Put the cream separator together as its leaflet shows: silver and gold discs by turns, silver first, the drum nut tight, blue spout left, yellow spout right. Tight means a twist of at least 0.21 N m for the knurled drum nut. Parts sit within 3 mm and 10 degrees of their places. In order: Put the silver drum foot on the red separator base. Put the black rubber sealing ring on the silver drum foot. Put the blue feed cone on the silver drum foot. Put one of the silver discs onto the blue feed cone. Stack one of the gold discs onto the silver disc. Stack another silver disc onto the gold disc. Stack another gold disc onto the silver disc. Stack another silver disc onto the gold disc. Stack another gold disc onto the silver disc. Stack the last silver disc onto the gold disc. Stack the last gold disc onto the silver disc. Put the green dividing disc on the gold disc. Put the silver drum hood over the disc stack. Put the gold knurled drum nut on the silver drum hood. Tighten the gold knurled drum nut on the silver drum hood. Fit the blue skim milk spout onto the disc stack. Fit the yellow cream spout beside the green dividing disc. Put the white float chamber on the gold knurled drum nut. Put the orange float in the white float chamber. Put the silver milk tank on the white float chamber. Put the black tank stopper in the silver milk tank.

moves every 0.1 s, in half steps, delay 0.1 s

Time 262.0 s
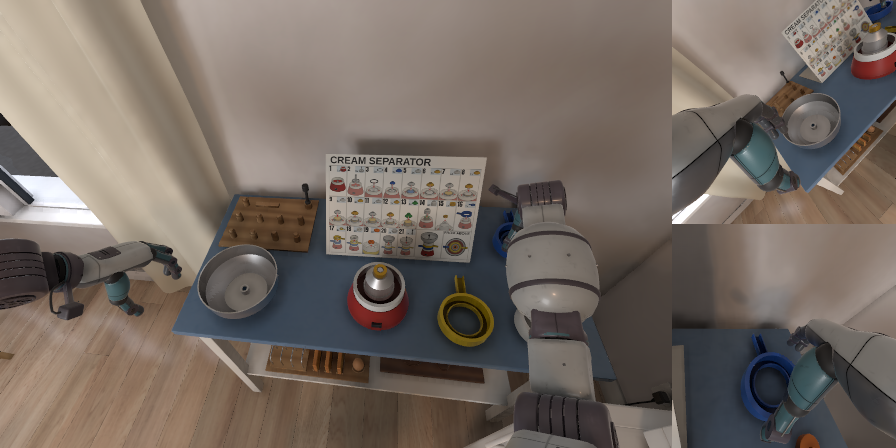C550 R616684394502600501577498563119t521477646i530640648m506640649e567640265 L390648335500600500457500410076t521491653i534394654m509394654e279576256

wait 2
R500510500
R499524502
R499536502
R500540503
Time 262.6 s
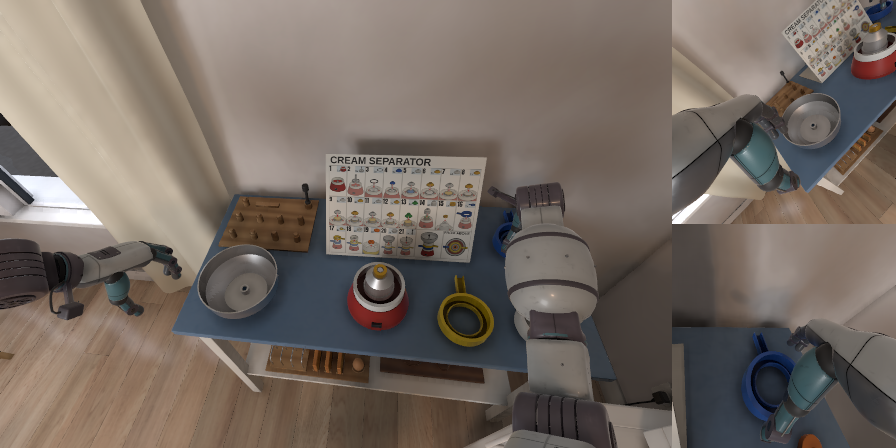C550 R616688394502600501577498563119t521477646i530640648m506640649e566641265 L390648335500600500457500410076t521491653i534394654m509394654e279576256

R500536500
R500528500
R500514500
R500504500
